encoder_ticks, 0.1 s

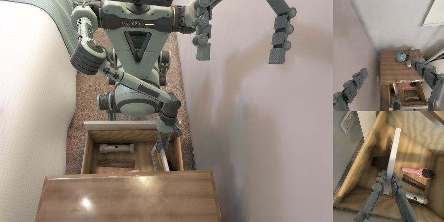R joints 105 -8 -124 91 -99 65 -90, 540 106 552, 41 -12 -90, 17 -96 21, 14. L joints 145 12 -104 36 -75 89 -149, 680 157 1224, 72 0 -69, 9 -99 10, 116. Torso joints 123. Camera 908 0 1445, -53 13 -84, 7 99 12
3247,1953,641,3080,918,2786,1024,14,3696,2190,860,2462,1197,3064,348,116,123

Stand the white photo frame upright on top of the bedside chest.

3285,1967,665,3140,929,2808,1053,0,3696,2191,860,2464,1197,3064,349,116,123
